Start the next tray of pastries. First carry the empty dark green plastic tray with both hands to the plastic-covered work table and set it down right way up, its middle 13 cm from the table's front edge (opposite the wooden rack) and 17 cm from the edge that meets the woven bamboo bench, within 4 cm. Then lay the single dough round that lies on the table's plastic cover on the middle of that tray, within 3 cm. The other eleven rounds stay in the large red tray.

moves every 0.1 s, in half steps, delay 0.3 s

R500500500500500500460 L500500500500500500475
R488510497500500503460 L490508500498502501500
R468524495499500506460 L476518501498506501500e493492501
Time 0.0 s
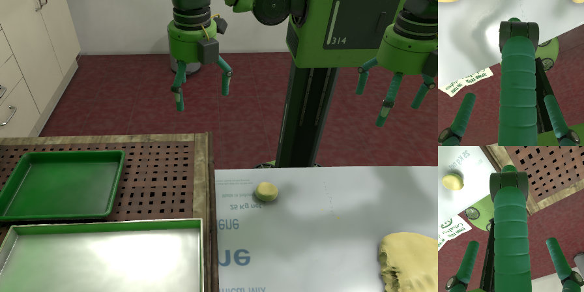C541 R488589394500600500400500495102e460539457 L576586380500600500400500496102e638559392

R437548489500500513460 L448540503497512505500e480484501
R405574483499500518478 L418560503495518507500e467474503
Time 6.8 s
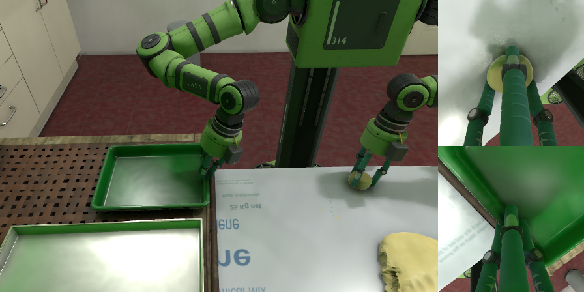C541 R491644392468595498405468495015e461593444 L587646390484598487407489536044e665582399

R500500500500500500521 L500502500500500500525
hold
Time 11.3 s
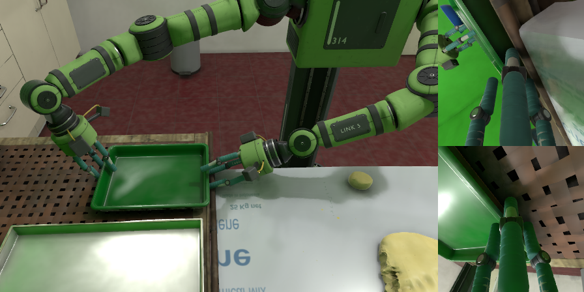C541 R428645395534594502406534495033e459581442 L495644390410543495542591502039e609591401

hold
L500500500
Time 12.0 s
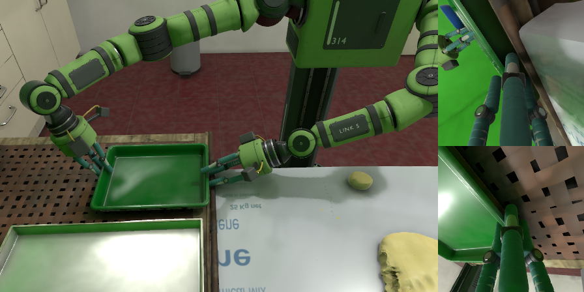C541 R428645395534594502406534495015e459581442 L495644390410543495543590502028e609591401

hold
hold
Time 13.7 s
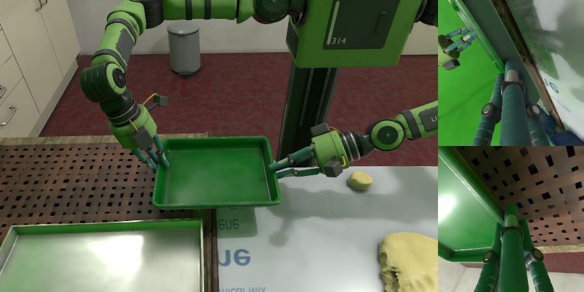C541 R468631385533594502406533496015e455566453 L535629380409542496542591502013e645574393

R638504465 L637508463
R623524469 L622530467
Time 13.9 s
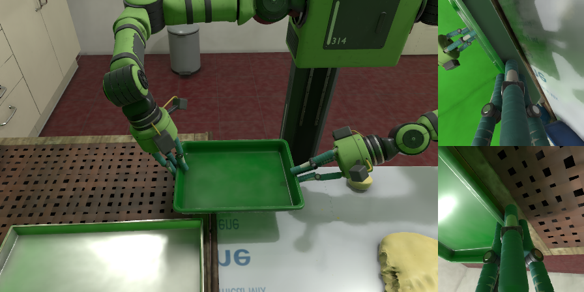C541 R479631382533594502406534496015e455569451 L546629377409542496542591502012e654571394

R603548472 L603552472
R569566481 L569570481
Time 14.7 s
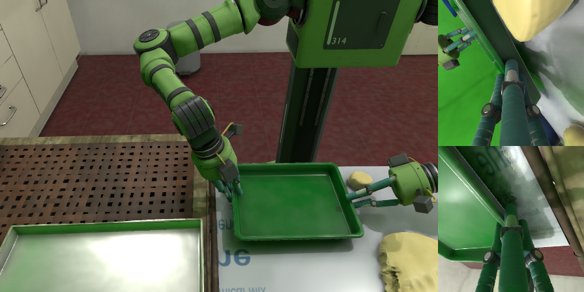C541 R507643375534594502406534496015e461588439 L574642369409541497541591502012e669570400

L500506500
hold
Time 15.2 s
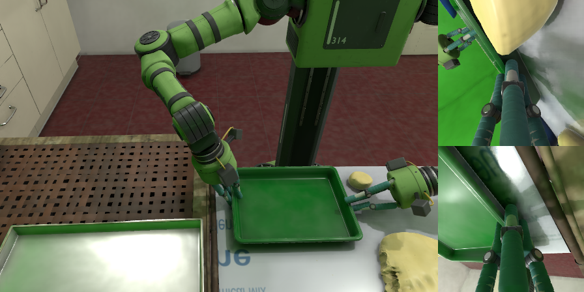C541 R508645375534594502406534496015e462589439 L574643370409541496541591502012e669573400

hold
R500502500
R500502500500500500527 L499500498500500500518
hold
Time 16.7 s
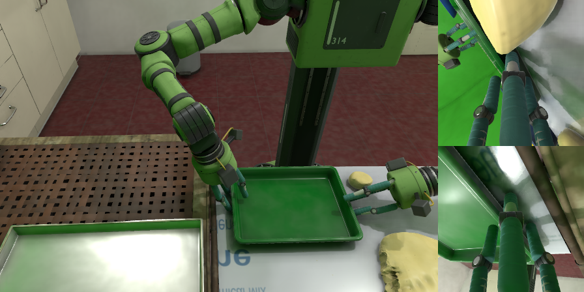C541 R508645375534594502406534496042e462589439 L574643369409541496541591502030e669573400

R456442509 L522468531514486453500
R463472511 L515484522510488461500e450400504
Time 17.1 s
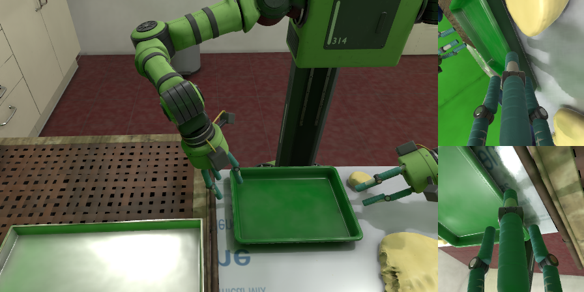C541 R502632376534594501406534496060e459583441 L581636373418557495556582510030e670555401

R470484514 L505488516509490470500e455438508
R467484513 L504488518509490470500e453444509
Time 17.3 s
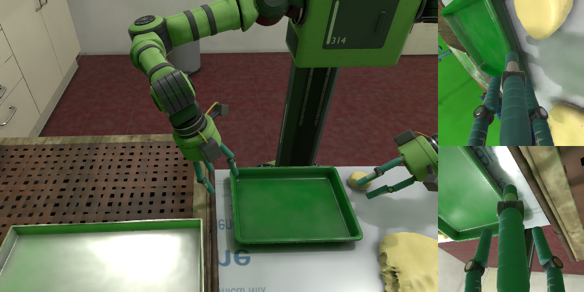C541 R499629377535594502406535495061e458581442 L582635375425566494565575514030e667546401

R469484512 L504488515508488471540e452446510
R469486509 L505492519509486470540e446446512
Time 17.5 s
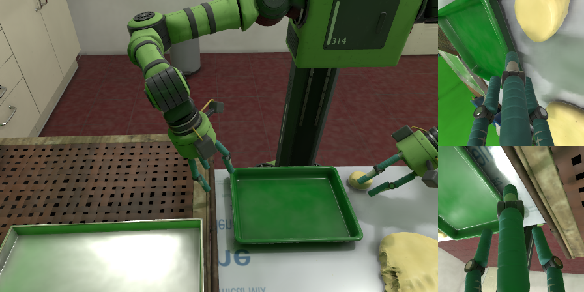C541 R496628377534594502406535496061e458579444 L583634377431572494571569518031e663541402

R470488511 L506494521508484465540e437446514
R469490512 L507496525509484463529e426446516
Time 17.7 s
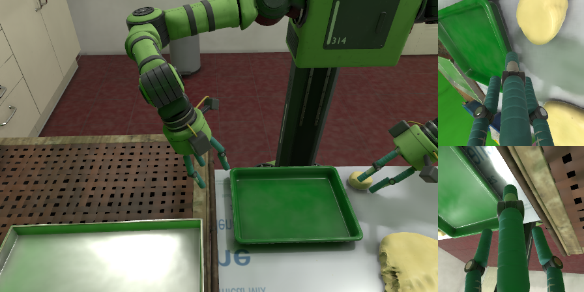C541 R494627379535594502406535496061e457577445 L583633378438578494576562521031e659536402

R470490514 L506498526507482461500e415446519
R467490513 L507498525506482462500e409448524
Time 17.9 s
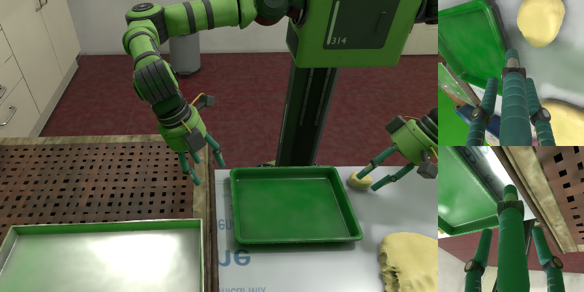C541 R491626379535594502406535496061e456575447 L584632379444583494579555525047e656532403

R469490512 L507500528506482462500e407456525
R467488513 L510500528506482459500e404460530
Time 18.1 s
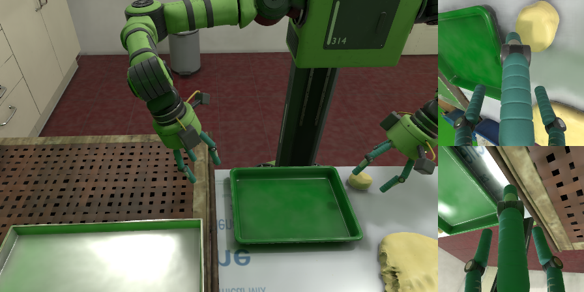C541 R489625380534594502406535496061e456573448 L584632381453588494583546530076e650528404

R467488513 L509502534505478452500e388466536
R469490512 L508504532504478451500e389476534
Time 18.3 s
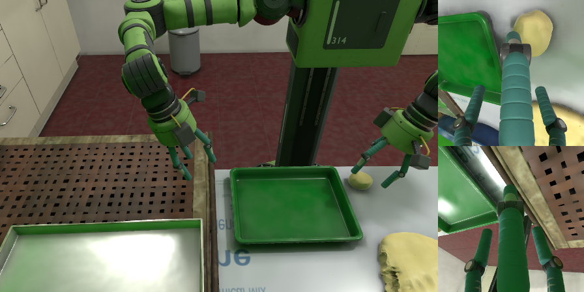C541 R486624381534594502406535496061e456571449 L585632383463593494586537535076e643523406

R476494509 L503504526501484463500e419488526
L501502514e457496514
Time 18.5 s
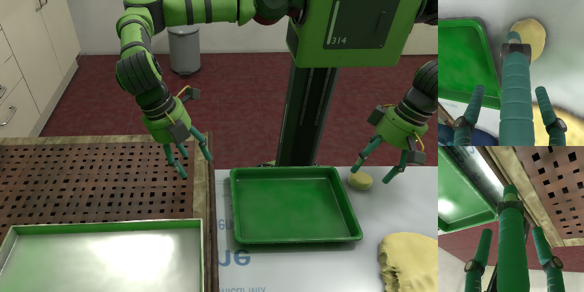C541 R484623382534594502406535496061e455569451 L585632386473596494588527540076e636520408

Le487500506
L503500500502498499500
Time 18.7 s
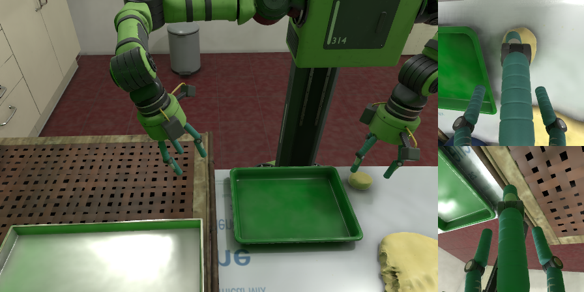C541 R481622383534594502406534496061e455567452 L586632388487599494588514546076e627517411

hold
hold
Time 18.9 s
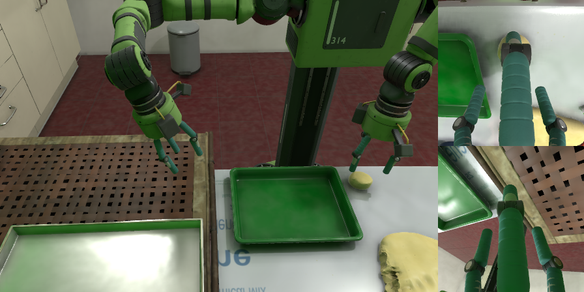C541 R480622384535594502406535496061e455566452 L586632390496600494587507549076e621517413

L499516498500498500500
L499534496500494500500e492524481
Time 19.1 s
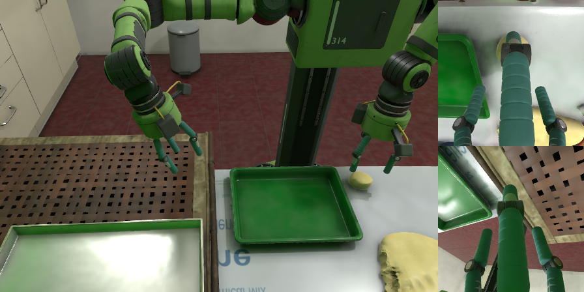C541 R480622384535594502406535496061e455566453 L586632390496600494587506549076e621517413

L501558494500492500500e488542469
L499570496501492502500e486552463
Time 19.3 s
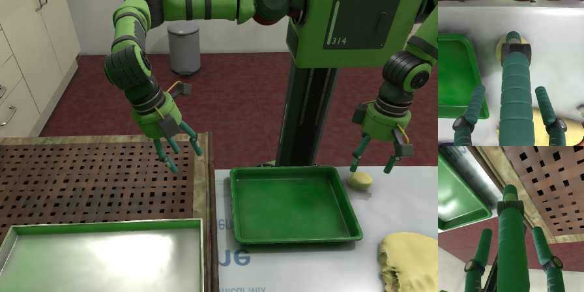C541 R480622384534594502406535496061e455566453 L586632390497600494587506549076e622517413

R500500500 L500566497e487550467
L499550498e490540475
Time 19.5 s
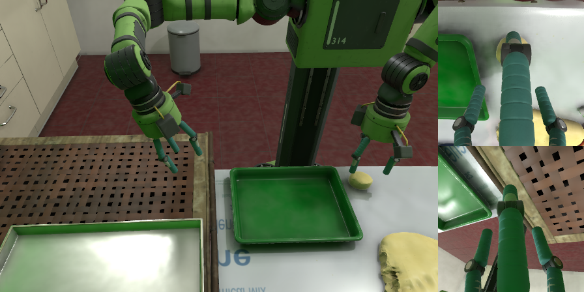C541 R480622384534594502406534496061e455566453 L586634390497600494586506550076e621518412

L500530500498498501500e501526482
L500516500e506516488
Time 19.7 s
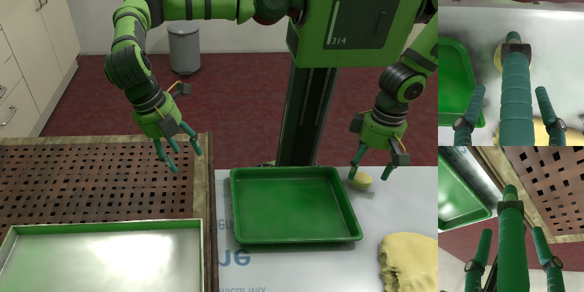C541 R480622384534594502406534496061e455566453 L586639389497600494585506552076e620522409

hold
L500504500500500500500
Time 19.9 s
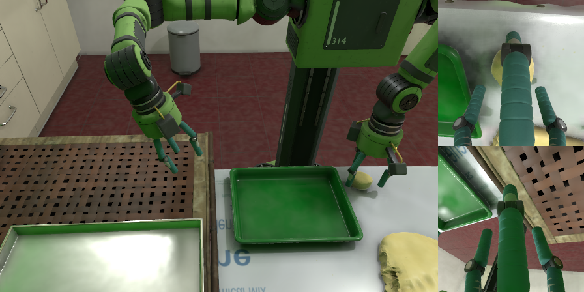C541 R480622384534594502406534496061e455566453 L586644389496600495585506553076e619526406

hold
L500500500500500500465
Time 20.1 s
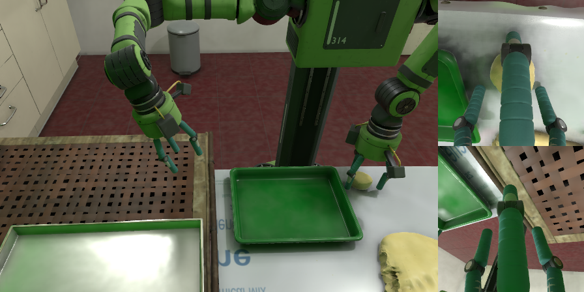C541 R480622384534594502406534496061e455566453 L586646389496600494584506554076e619528405

hold
hold
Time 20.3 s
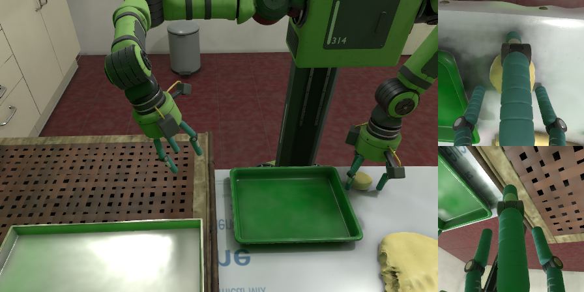C541 R480622384534594502406534496061e455566453 L586646389496600494584507554076e620528405

hold
hold
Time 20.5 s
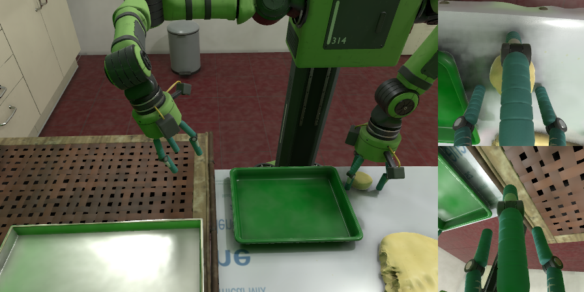C541 R480622384534594502406534496061e455566453 L586646389496600494584506554076e620528405

hold
hold
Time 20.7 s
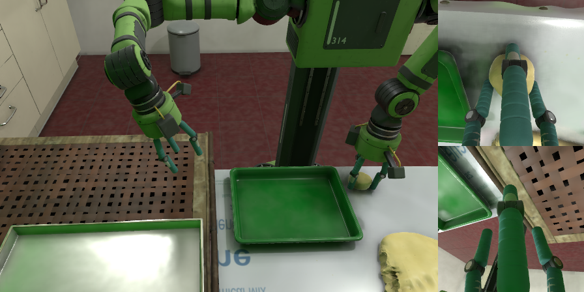C541 R480622384534594502406534496061e455566453 L586646389496600494584507554043e620528405

hold
L500484500e517494499
L497466500e539490497
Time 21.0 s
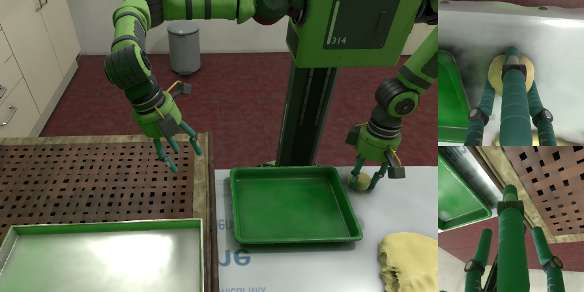C541 R480622384534594502406534496061e455566453 L586646389496600494584507554042e620528405

L485434494e563486496
L466416486e558486500
L434424471
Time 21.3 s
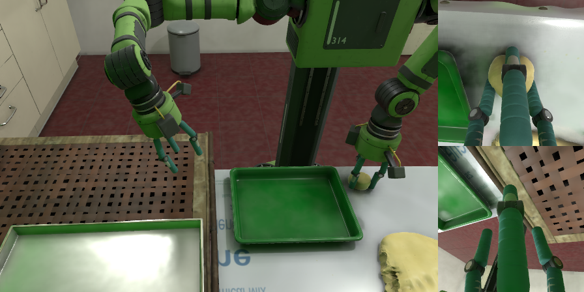C541 R480622384534594502406534496061e455566453 L586646389496600494584506554042e620528405

L402450460
L379478453e452564472
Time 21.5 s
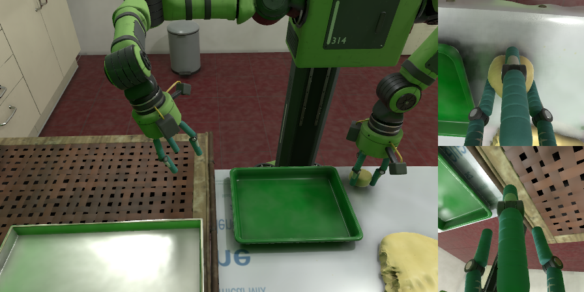C541 R480622384534594502406535496061e455566453 L586642389496600494584507554042e624527404

L366496451e443592464
L365502449e442612462
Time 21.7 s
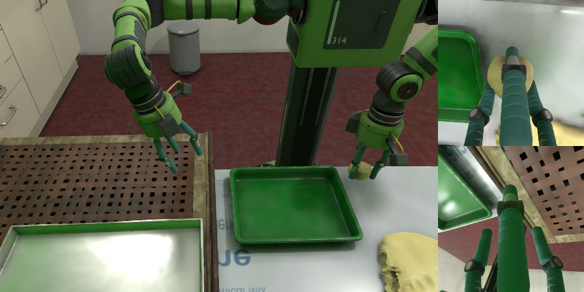C541 R480622384534594502406534496061e455566453 L582635387496600494584507554042e628526405

L369506448e432620472
L376520450e420622487
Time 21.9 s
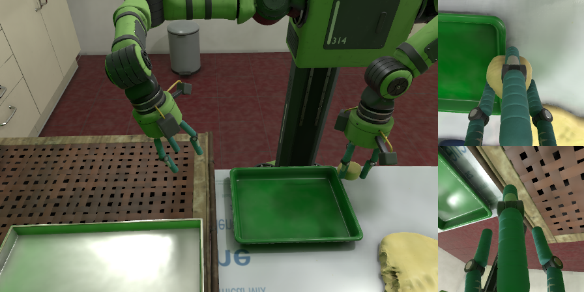C541 R480622384534594502406534496061e455566453 L573632384496600494584506553042e625529403

L390538455e415628499
L417556466e431618506
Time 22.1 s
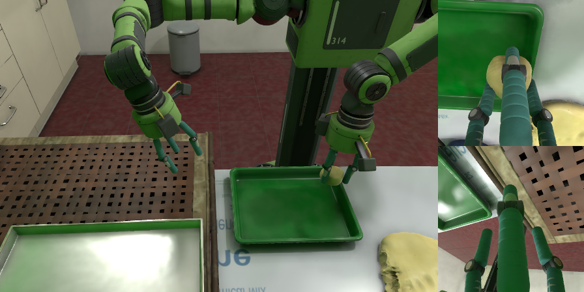C541 R480622384534594502406534496061e455566453 L562632379497600494584506553042e620538400

Re501500502 L447566478e449600510
L473560488e472572507
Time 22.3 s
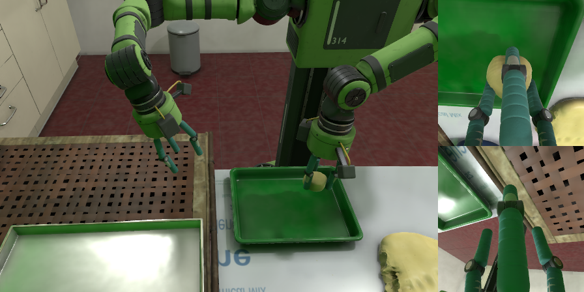C541 R480622384534594502406534496061e455566453 L552633375497600495584506553042e615548398

L488546494e487548506
L495528497e494526502
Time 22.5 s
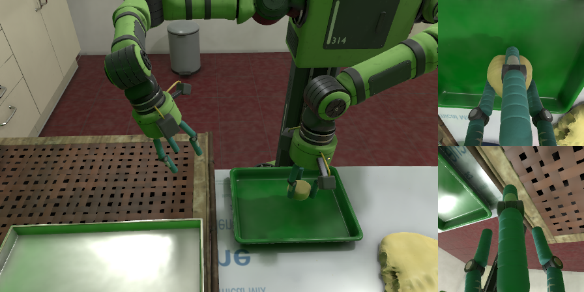C541 R479622384534594502406534496061e455566453 L544637372497600495584505553042e608558398

Le500514500
hold
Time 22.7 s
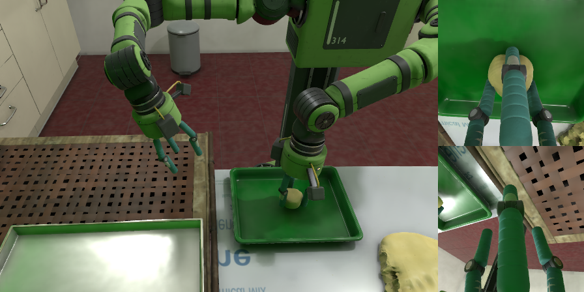C541 R480622384534594502406534496061e455566453 L541642371497600495584505554042e605565399

hold
hold
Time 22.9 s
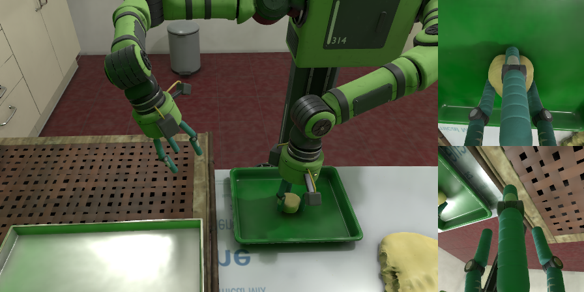C541 R480622384534594502406534496061e455565453 L540645371497600495584506554042e604568399

hold
hold
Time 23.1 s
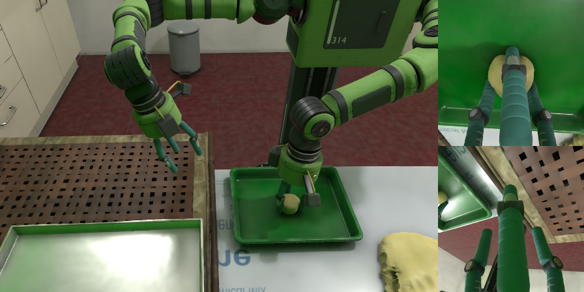C541 R480622384534594502406534496061e455566453 L540646371496600494584506553042e604568399

hold
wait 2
L500502500500500500529
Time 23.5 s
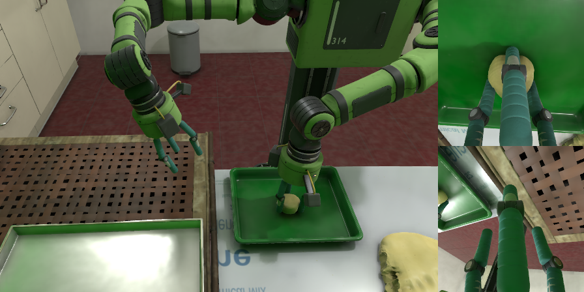C541 R480622384534594502406534496061e455566453 L540645371496600494584506553042e604569399

hold
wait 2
L500498500
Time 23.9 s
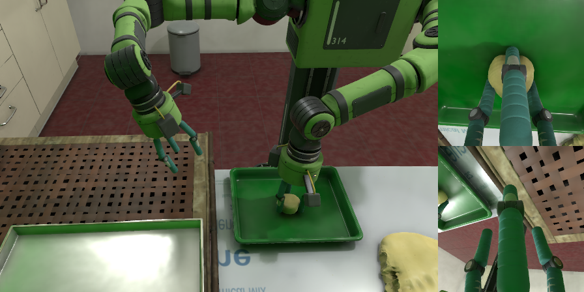C541 R480622384534594502406534496061e455566453 L540646371496600494584506553042e604569399

L500482500
L500462500
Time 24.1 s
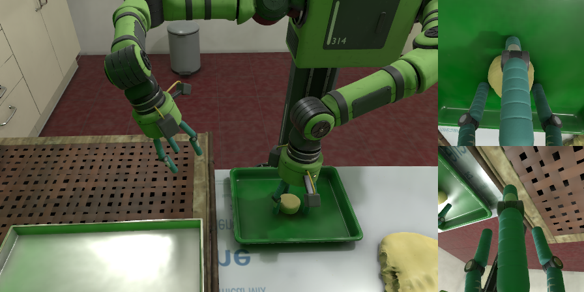C541 R480622384534594502406534496061e455566453 L540646370496600494584506553071e604569399

L502426503
L505396509500500500531
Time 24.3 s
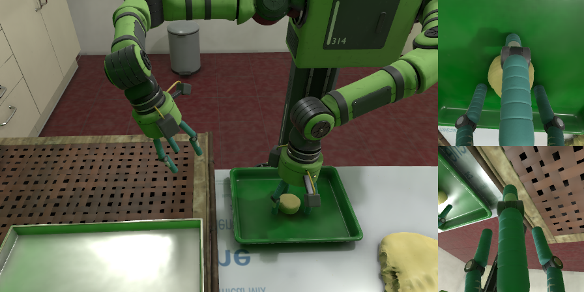C541 R480622384534594502406534496061e455566453 L540646370496600494584506553071e604569399

L511376520
L518372532
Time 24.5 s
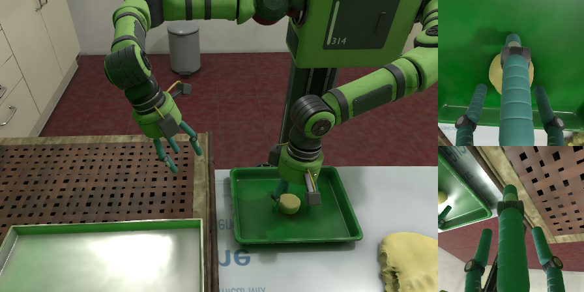C541 R480622384534594502406534496061e455566453 L540644371496600494584506553071e605567399

L519394533
L516420530
